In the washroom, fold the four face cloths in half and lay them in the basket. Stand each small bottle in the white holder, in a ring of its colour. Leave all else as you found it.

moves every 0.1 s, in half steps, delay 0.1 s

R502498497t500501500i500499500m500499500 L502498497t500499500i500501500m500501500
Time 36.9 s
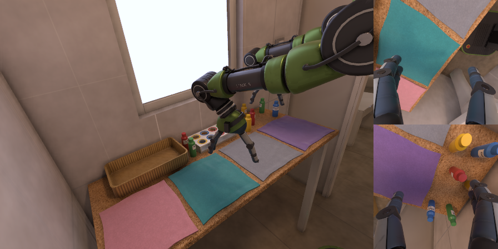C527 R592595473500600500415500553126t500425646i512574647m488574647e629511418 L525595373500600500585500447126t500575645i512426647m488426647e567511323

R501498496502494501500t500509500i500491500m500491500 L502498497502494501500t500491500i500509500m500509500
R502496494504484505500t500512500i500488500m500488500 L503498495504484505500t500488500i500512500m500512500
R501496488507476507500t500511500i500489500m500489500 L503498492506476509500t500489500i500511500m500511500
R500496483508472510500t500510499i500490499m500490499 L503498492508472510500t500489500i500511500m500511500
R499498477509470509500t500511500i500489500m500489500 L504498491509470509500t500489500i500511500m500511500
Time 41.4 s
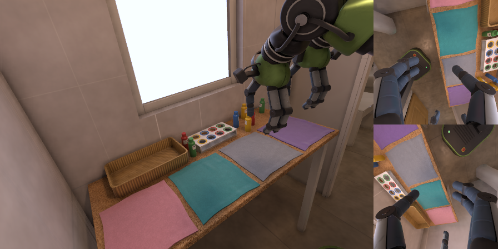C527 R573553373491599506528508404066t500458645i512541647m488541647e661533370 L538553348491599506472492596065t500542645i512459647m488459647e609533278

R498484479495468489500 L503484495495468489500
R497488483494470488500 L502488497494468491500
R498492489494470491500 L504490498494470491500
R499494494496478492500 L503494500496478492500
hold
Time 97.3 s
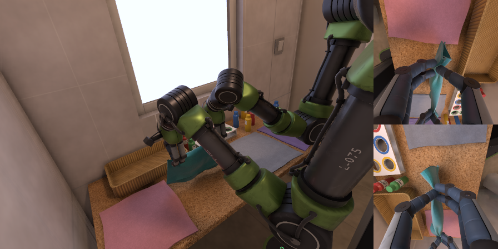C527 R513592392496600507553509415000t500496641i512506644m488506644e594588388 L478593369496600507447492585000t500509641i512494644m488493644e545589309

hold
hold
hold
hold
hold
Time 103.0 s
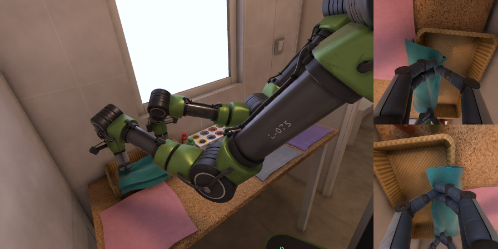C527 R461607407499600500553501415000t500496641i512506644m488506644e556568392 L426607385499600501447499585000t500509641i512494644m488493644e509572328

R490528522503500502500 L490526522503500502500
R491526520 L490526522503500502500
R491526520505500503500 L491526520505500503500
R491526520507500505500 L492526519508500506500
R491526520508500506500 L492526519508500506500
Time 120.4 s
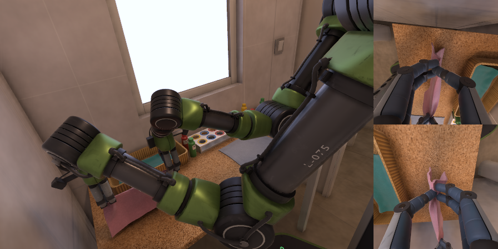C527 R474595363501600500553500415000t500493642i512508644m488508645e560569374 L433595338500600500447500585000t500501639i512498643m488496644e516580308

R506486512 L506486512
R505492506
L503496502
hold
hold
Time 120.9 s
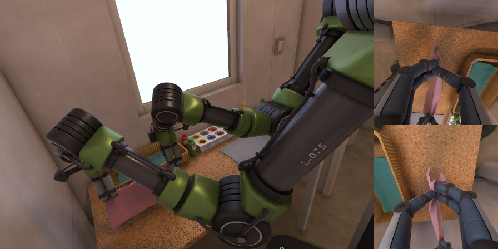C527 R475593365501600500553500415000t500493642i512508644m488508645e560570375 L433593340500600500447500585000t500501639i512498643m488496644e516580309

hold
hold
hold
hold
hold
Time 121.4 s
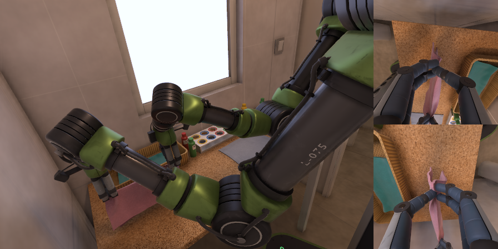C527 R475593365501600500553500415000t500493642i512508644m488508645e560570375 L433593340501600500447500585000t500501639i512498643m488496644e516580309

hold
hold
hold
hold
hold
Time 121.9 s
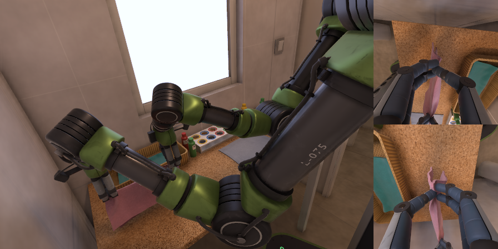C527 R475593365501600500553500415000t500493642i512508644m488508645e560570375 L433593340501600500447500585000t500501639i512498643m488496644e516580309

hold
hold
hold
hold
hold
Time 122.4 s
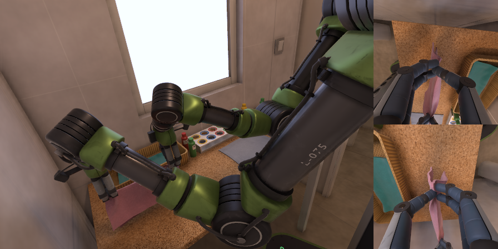C527 R475593365501600500553500415000t500493642i512508644m488508645e560570375 L433593340501600500447500585000t500501639i512498643m488496644e516580309

hold
R507498507 L507496507
R511496515 L511496515
R514496522 L514496522
R514496525 L514496525
R513498526 L515496528
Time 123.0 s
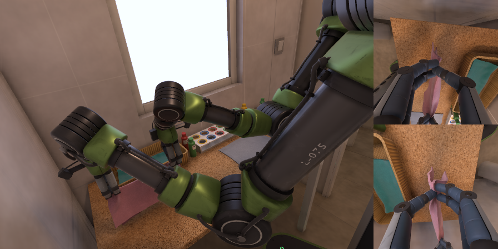C527 R476592368501600500553500415000t500493642i512508644m488508645e561571376 L435593343501600500447500585000t500501639i512498643m488496644e517580310

R512496528 L514496529499502502500
R511496530 L513496531
R513496531499500502500 L513496531
R512498532 L512496532
R510498534 L512496532
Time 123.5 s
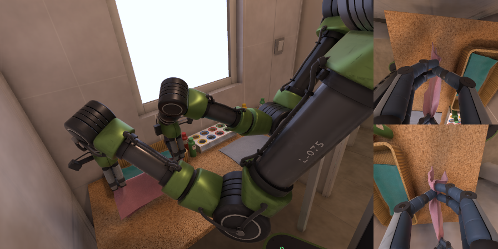C527 R478592374500600500553500415000t500493642i512508644m488508645e563573379 L437592348500600500447500585000t500501639i512498643m488496644e517580312

R509498536 L511496537
R509500536 L511498537
R510500538 L509500540502500501500
R509500540 L507500542
R505502542 L505502542
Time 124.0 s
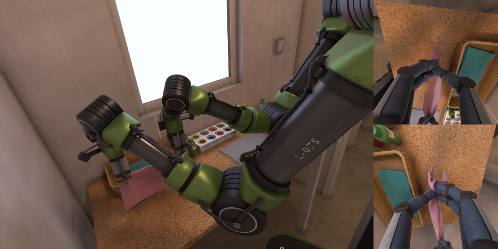C527 R480592382500600499553500415000t500493642i512508644m488508645e565574382 L438592356500600500447500585000t500501639i512498643m488496644e518580315

R500502542 L503502541
R494504540 L495504538
R488504538 L489504536
R485506536 L485506536
R482506536 L481506538
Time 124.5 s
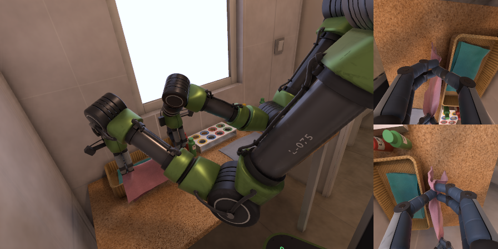C527 R478593390500600499553499415000t500493642i512508644m488508645e565575386 L437593365500600500447500585000t500501639i512498643m488496644e516579318

R480508535 L481508538
R479510537 L481510538
R481512538 L482510536
R482514536 L482512536
R483516535 L482514533
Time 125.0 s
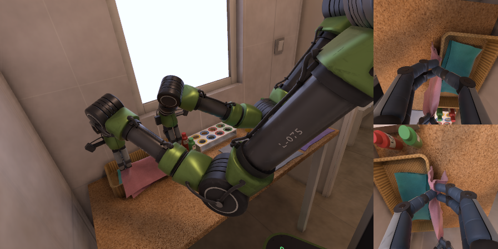C527 R473596398500600499553499415000t500493642i512508644m488508645e562573389 L432596373500600500447500585000t500501639i512498643m488496644e513576322

R483518532 L483518532
R483522532 L483522532
R483524532 L483524532
R484526530502500501500 L484526530
R487526530 L485524529502500501500
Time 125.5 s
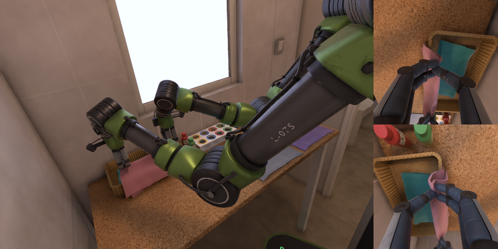C527 R469601405500600499553499415000t500493642i512508644m488508645e560572392 L428601380500600500447500585000t500501639i512498643m488496644e510573326

R488526528503500502500 L486524527503500502500
R486526527504500505500 L487526525
R487528525504500505500 L487528525505500503500
R488528524505500503500 L487528525505500503500
R488530524505500503500 L488528524505500503500
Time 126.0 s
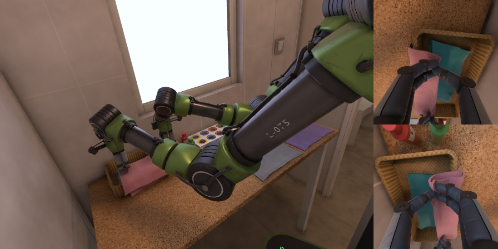C527 R465607411499600502553502415000t500493642i512508644m488508645e560572394 L424607386499600502447498585000t500501639i512498643m488496644e508571328

R488528524505500503500 L488526524505500503500
R488528524507500505500 L490526522508500506500
R490526522508500506500 L490526522510500507500
R490524522510500507500 L491528520510500507500
R491524520511500508500 L491524520510500507500i500513494
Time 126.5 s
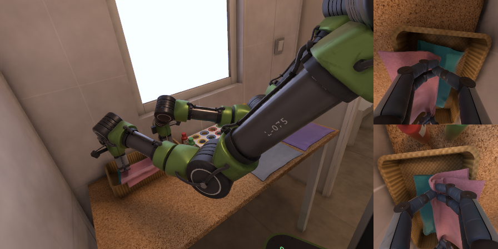C527 R462613416496600507553508415000t500493642i512508644m488508645e559571395 L421613391496600507448492585000t500501639i512498643m488496644e507570329

R490520522511500508500 L491522520510500507500
R491518520510500507500 L490516522510500507500
R488512521511500508500 L490512522511500508500i500513493
R490510522513500509500 L488508524513500509500t500485492
R490506522513500509500 L488506521513500509500
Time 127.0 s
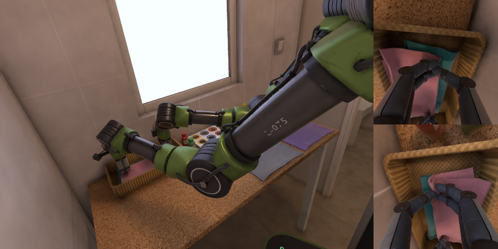C527 R459618421491598515552517416000t500493642i512507644m488508645e560572395 L418618396491599515448483584000t500501640i512498643m488496644e507570329

R490504522513500509500 L488504521513500509500m500515492
R490502522513500509500 L489502519514500508500t500485491m500516492
R489500519511500508500 L491500520513500506500i500514493
R492500514508500506500 L494498513508500506500
hold
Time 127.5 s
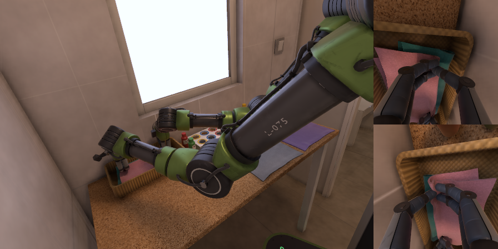C527 R456619426485596524551528419000t500493642i512507644m488507645e560572395 L415619401485596524450472582000t500501640i512498643m488496644e507570329

L502498501
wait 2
R504498501501500498500t500517491i500486493m500485493 L504498501t500487493i500511494m500514493
R506498499t500506497i500495498m500494498 L506498499500498500500t500497499i500503498m500505498
R505498496t500492502i500507501m500507501 Lt500514504i500487502m500489502
R505498496t500490503i500509502m500509502 L505498496t500513505i500489503m500490502
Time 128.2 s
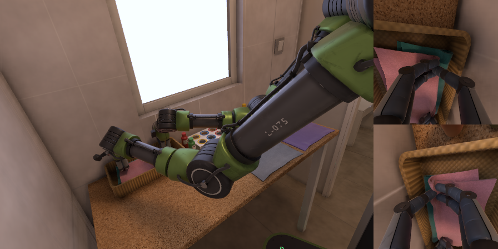C527 R456619427485596525551529419000t500493642i512508645m488508645e560572395 L415619401484596525450471581000t500501641i512498644m488497644e507570329

R506496495t500483503i500516502m500516501 L506496495t500522505i500483503m500482502
Rt500491502i500508501m500508501 Lt500508502i500493501m500493501
R505494496t500490501i500510501m500510501 L505494496t500511500i500488500m500489500
R505494496i500505500m500505500 L504492498t500507500m500493500
R505490496 L504490498
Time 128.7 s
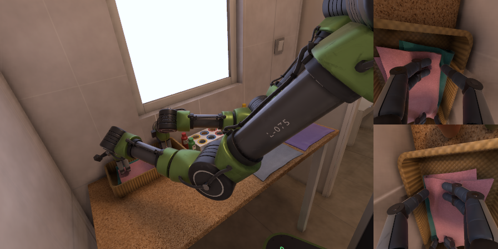C527 R456618426485596525551529419026t500478646i512521647m488521647e561572395 L416618401484596525449471581021t500520645i512482646m488482646e508571328

R504486498 L505486496t500503500
R504480498 L505480496
R505474496 L505472496m500499500
R505466493 L506466495
R506462492 L507462493
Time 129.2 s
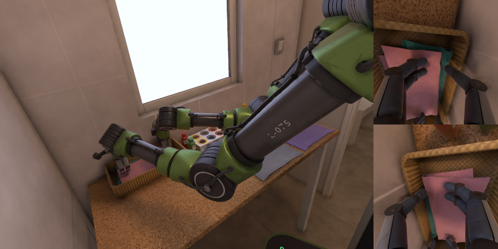C527 R457615425485596525551529419034t500474646i512525647m488525646e561573394 L416615400484596525449471581033t500526645i512475646m488476647e509572328

R507458490 L508458489
R511456488 L509454487
R514456483 L513454482
R515458481 L515458481
R512470486 L512472486
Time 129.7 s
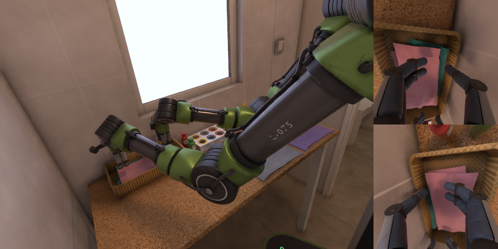C527 R458607423485596525551529419034t500474646i512525647m488525646e561573393 L417607397484596525449470581034t500526645i512475646m488475647e510573327

R507484493 L507484493
hold
hold
hold
R501506498494506498500
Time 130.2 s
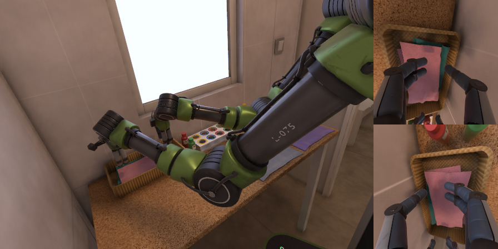C527 R459603421485596525551529419034t500474646i512525647m488525646e562573393 L419603396484596525449471581034t500526645i512475646m488475647e510573326

R499516494489512495500
R497526493483516493500
R497532493481518492500
R499536494480520491500
R500538497478522490500
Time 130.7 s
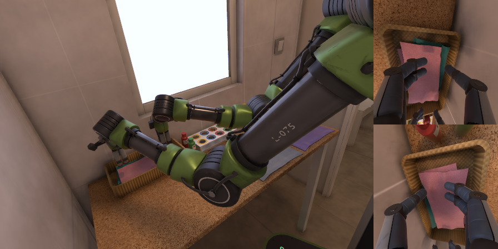C527 R459607420490598518545521413034t500474646i512525647m488525646e558570393 L419603396484596525449471581034t500526645i512475646m488475647e510573326

R502540501480522491500
R502540501480522493500
R502538501482520495500
R502534501483518496500
R503522502490512498500
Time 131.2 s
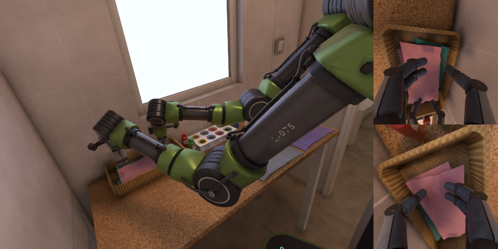C527 R459616419498600504531504405034t500474646i512525647m488525646e552565396 L419603396484596525449471581034t500526645i512475646m488475647e510573326

hold
hold
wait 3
R503500500
hold
R503502500
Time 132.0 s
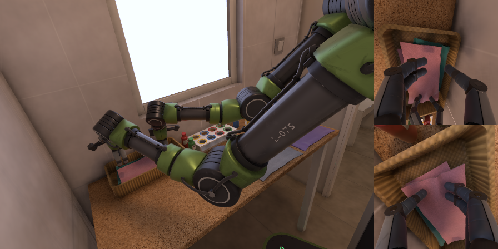C527 R459619419500600499526500403034t500474646i512525647m488525646e550563397 L419603396484596525449471581034t500526645i512475646m488475647e510573326

hold
hold
hold
R502500501
hold
hold
R503500500
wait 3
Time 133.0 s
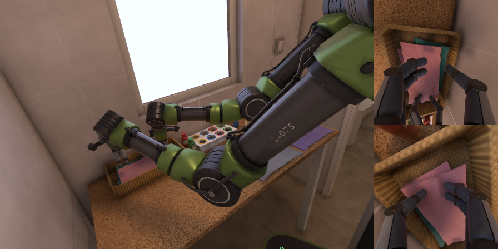C527 R459620419500600500526500403034t500474646i512525647m488525646e550563397 L419603396484596525449471581034t500526645i512475646m488475647e510573326

hold
R503500500
R503502500
hold
hold
R502500501
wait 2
R503500500i500501500
hold
Rt500501499
hold
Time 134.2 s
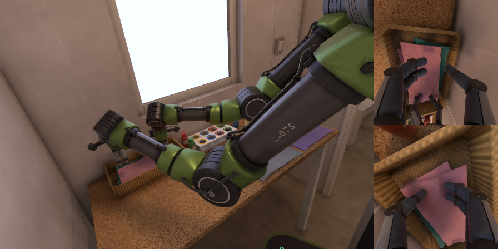C527 R459621419500600500526500403033t500474645i512525646m488525647e550563397 L419603396484596525449471581034t500526645i512475646m488475647e510573326

Rm500501501
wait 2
R503500502t500502500i500498500m500498500
Rt500508498i500494499m500493498
R502500504t500515495i500488497m500487496
R501500506t500521492i500483495m500482494
Rt500519492i500483494m500483494
R501500506t500511497i500489497m500490497
R501498506t500504500i500494499m500494499
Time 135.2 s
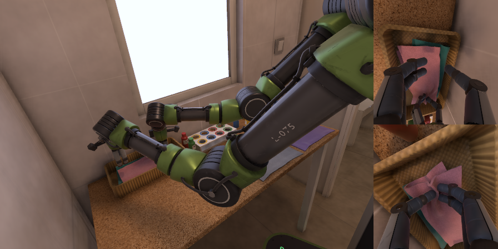C527 R458621420500600499526500403001t500493639i512511643m488510642e550563397 L419603396484596525449471581034t500526645i512475646m488475647e510573326

R501498506t500501501i500497500m500497500
R501500506i500496500m500496500
R501502506t500500501i500497500m500497500
R501502506t500503500i500495499m500495499
R503502507
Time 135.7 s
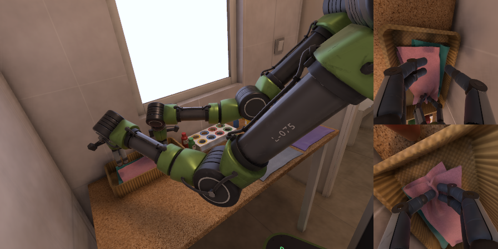C527 R458621421500600499526500403002t500491641i512511645m488510644e549563398 L419603396484596525449471581034t500526645i512475646m488475647e510573326

Rt500503500i500496499m500496499
Rt500501501i500497500m500497500
Rt500499501i500498500m500499500
Rt500498501i500499500m500499500
Rt500498501
Rt500497502i500500501m500500501
Rt500497502i500501501m500501501
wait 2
R503500500t500502499i500498499m500498499
R505500496t500506498i500495498m500495498
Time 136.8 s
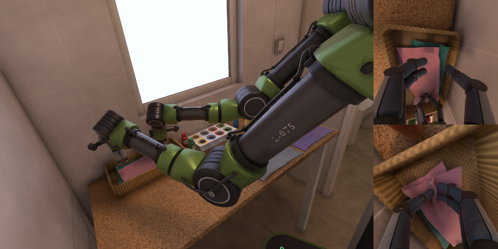C527 R458622422500600499526500403005t500489644i512511646m488510646e549562398 L419603396484596525449471581034t500526645i512475646m488475647e510573326

R506500492t500510496i500492497m500492497
R508500489
R508500489i500493497
R508500489m500493497
R508500489m500494498
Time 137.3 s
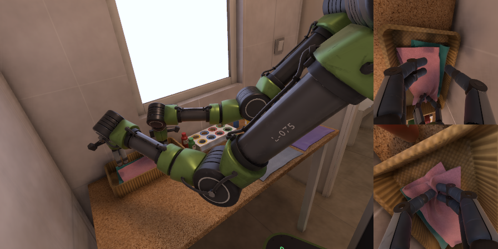C527 R459622420500600500526500403000t500491643i512509645m488508645e550563397 L419603396484596525449471581034t500526645i512475646m488475647e510573326

R508500486
R508500486m500494498
R506500487
R508500489t500508496
R508500489
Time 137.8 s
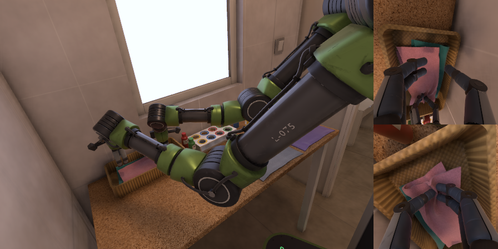C527 R460622418500600500526500403000t500491643i512509645m488507645e551564396 L419603396484596525449471581034t500526645i512475646m488475647e510573326

R507500490
hold
hold
R504500498
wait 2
R503494500
R503490500
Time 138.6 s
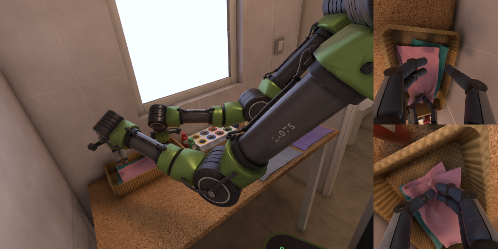C527 R461622416500600500526500403000t500491643i512509645m488507645e552565396 L419603396484596525449471581034t500526645i512475646m488475647e510573326

R503486500
R501484498
R501482498
R502482501
R501486506
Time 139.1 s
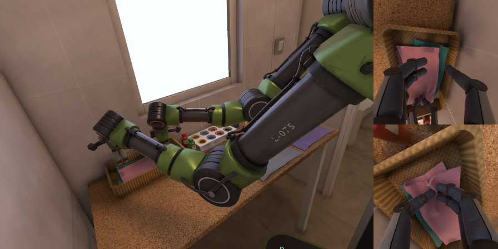C527 R461619416500600500526500403000t500491643i512509645m488507645e552565396 L419603396484596525449471581034t500526645i512475646m488475647e510573326

R500492510
R499496512
R499498512
R498498513
R500500514
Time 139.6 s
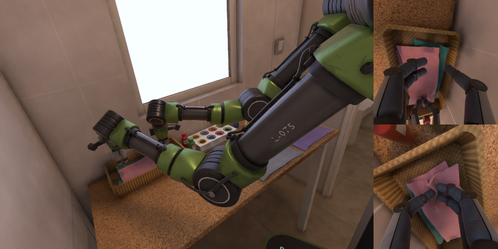C527 R460618418500600499526500403000t500491643i512509645m488507645e551565396 L419603396484596525449471581034t500526645i512475646m488475647e510573326

R500500514
R501498513
R499498512
R499498512
R498498513
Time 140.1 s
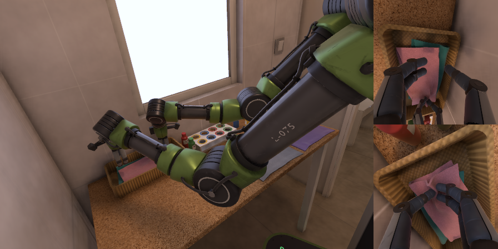C527 R459618421500600499526500403000t500491643i512509645m488507645e551564398 L419603396484596525449471581034t500526645i512475646m488475647e510573326

R498498513
R500498510
hold
hold
hold
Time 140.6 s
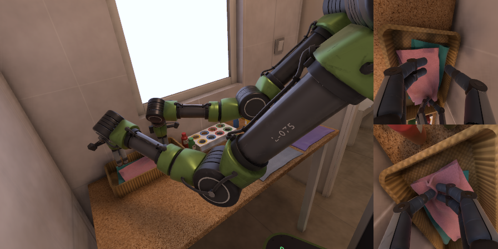C527 R459618423500600499526499403000t500491643i512509645m488507645e550563399 L419603396484596525449471581034t500526645i512475646m488475647e510573326

R504502501507500500500
R503506502513500502500
R503508502517500504500
R502506501517500504500t500508497
R502504501515500503500t500505499i500497499m500497499
R500502503512500504500t500497501i500503501m500504501
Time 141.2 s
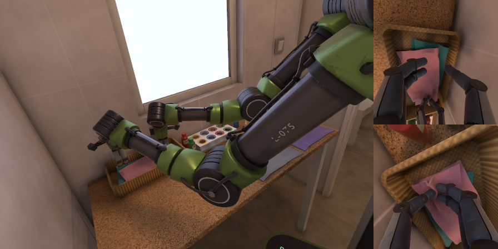C527 R459619424498600508525508404000t500491643i512509645m488507645e551564397 L419603396484596525449471581034t500526645i512475646m488475647e510573326

R500500503512500504500t500490501i500510501m500511501
R500498503512500504500t500492502i500507501m500508501
R502496501512500504500t500488501i500511501m500511501
R503492500510500502500t500493501i500507501
R504488498509500504500
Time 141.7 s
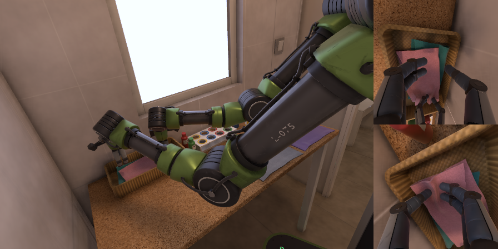C527 R458620424496598517525518405017t500482645i512517646m488516646e552565395 L419603396484596525449471581034t500526645i512475646m488475647e510573326

R505482496508500503500i500502500
R505472496504496501500
R506462495503492500500
R509452491500488500500
R514446488500484500500
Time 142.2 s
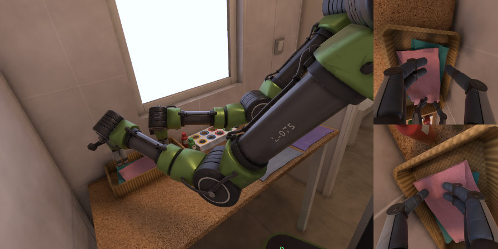C527 R458615424494597522527523406027t500478646i512521647m488522647e553566394 L419603396484596525449471581034t500526645i512475646m488475647e510573326

R515438481500482500500
R518440478500480500500
R514458483500486500500
R509478491
hold
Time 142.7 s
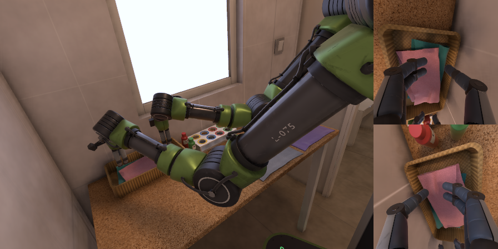C527 R461603420491597521538523411027t500478646i512521647m488522647e558570393 L419603396484596525449471581034t500526645i512475646m488475647e510573326

hold
hold
R514494490498496499500i500501500 L517494490497500498500t500499500i500501500m500501500
R528490481494494498500 L535488478493500495500t500494498i500504499m500504499
R542486471492492497500 L549484468490500493500t500498500i500501500m500501500
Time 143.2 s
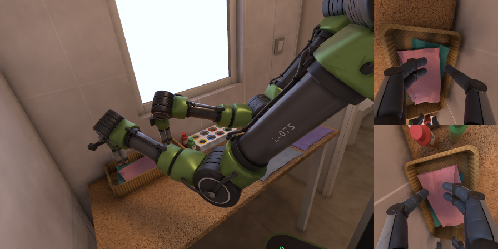C527 R462603419492598520540522411027t500478646i512522647m488522647e558571393 L420603395485596524449472581033t500526645i512476646m488475647e511573326

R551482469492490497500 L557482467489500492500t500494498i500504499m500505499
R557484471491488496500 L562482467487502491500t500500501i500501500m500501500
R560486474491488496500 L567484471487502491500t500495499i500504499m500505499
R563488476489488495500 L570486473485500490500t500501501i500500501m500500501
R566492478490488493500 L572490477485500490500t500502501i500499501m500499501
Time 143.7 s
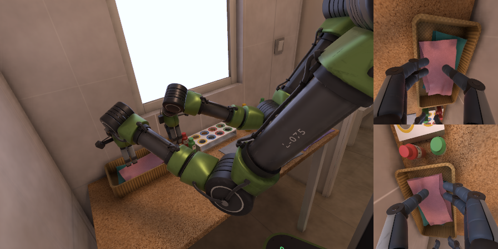C527 R473600412493599513548515413027t500478646i512522647m488522647e566576392 L432600388491598516448482584023t500520644i512479645m488480646e516577323

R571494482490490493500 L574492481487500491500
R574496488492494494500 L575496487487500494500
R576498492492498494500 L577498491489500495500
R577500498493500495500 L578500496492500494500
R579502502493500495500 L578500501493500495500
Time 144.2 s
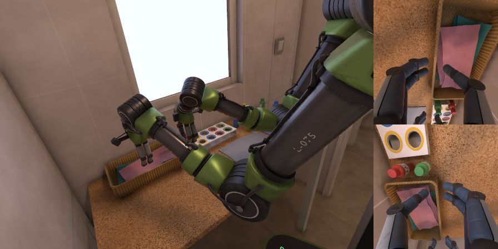C527 R489599409496600506553508415027t500478646i512522647m488522647e577582392 L449599384496600506447492585027t500523646i512478647m488478647e524581322

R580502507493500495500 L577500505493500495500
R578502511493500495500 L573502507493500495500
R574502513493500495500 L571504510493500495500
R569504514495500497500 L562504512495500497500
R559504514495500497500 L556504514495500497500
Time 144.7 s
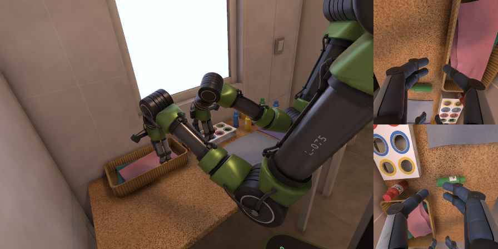C527 R505599411499600502553502415027t500478646i512522647m488522647e589586393 L465599385499600502447498585027t500523646i512478647m488478647e532584320

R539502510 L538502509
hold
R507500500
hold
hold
